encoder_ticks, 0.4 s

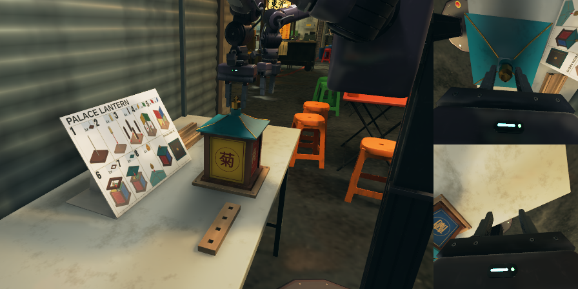R joints 125 65 -135 111 -73 9 -33, 432 -341 1031, 0 0 -100, -26 -97 0, 52. L joints 112 18 -110 111 -70 15 99, 404 29 1061, 0 0 -100, 99 14 0, 38. Torso joints 826. Base. Camera 17 875 1295, 44 -82 -37, -88 -48 2
3468,2783,511,3309,1223,2145,1672,52,3327,2255,791,3311,1250,2217,3179,38,826,0,0,2048

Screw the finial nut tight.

3467,2783,511,3309,1224,2145,1673,52,3308,2261,811,3309,1229,2202,3747,38,826,0,0,2048
